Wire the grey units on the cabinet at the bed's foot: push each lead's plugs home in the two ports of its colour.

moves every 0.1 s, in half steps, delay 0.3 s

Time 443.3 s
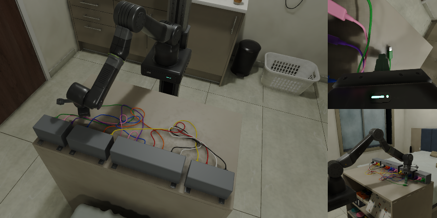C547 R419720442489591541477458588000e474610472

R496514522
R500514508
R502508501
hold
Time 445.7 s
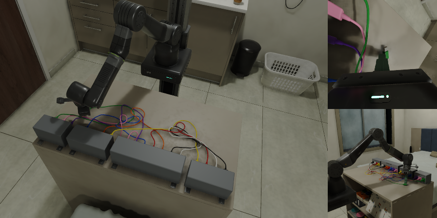C547 R419720443489591541477458588000e474609473

hold
hold
R502498501
hold
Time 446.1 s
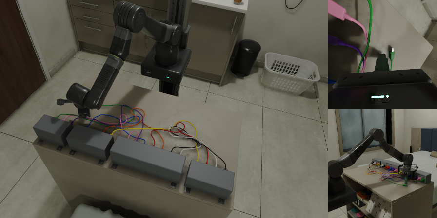C547 R419721442489591541477458588000e474611472

hold
R501478504490500497500
R499460512477500494526
R496468528457502490500
R496488538444502485500
R495494534454500487500
R496496522472500495500
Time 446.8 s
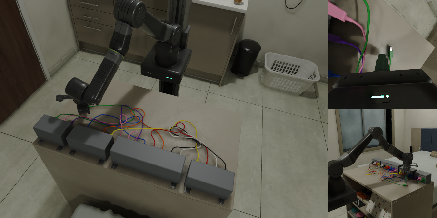C547 R419717443491594533476466591000e474605476

R499500510
R501500504498500499500
hold
hold
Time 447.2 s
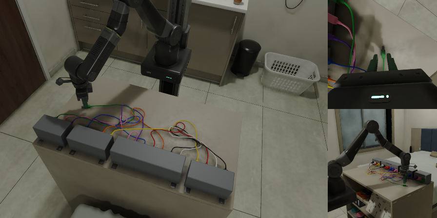C547 R418716449499600501476499597026e471593490

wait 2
R502510501500504500500
R503524503500506500500
R503526503
R503520503
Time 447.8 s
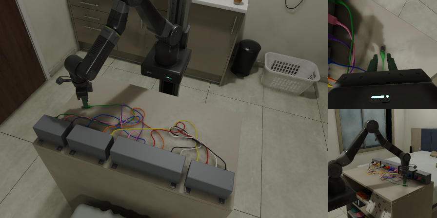C547 R418716450500600500476500597026e471593491

R501516502
R502512501
R502506501
hold
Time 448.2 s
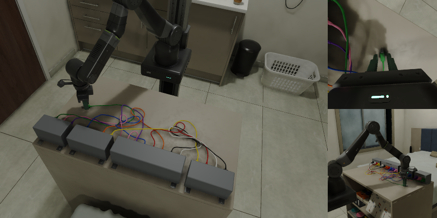C547 R418721450500600500478500598026e469595489

R501498502500500500474
hold
hold
hold
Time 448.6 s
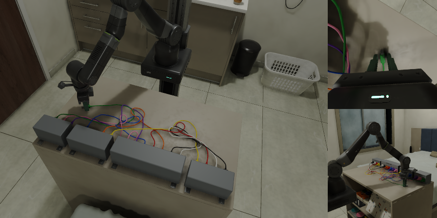C547 R418723450500600500478500598026e469597488

hold
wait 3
R502494507
R500490515
R496486524496500499500
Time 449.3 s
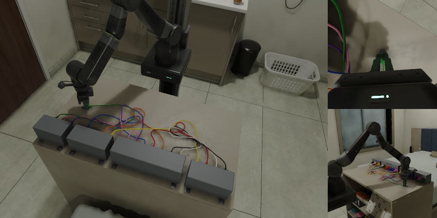C547 R418723450500600500478500598012e469597488

R493484533490500497500
R493482540482500497500
R494484544476500496500
R492488543471500494500
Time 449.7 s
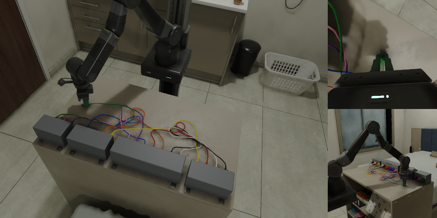C547 R417721454501600498478502598012e469595490

R491490541467500493500
R494494538463500490500
R495496532461500489500
R497498524461500491500
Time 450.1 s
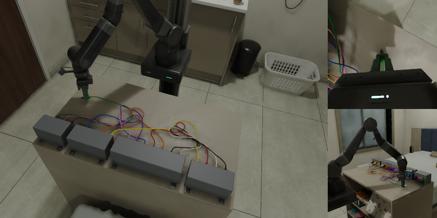C547 R415718463505597478479522595012e466589501

R500498516461498491500
R500496508461492491500
R499496502463486492500
R501498496465478490500
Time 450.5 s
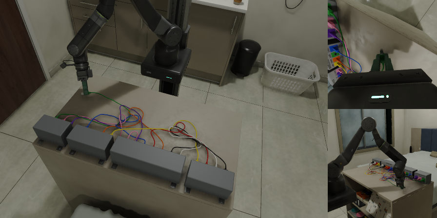C547 R414718469511586451482550584012e458588513

R502498492468470489500
R503498488474464489500
R504498485480462490500
R505498483489458493500
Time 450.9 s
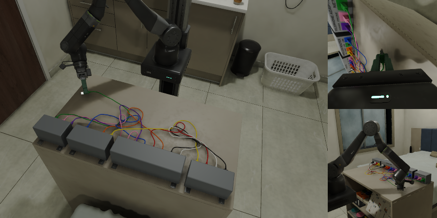C547 R413718469525569432476573565012e447594519

R507500481497456497500
R508500477500454500500
R509500474500454500500
R512502472500454500500
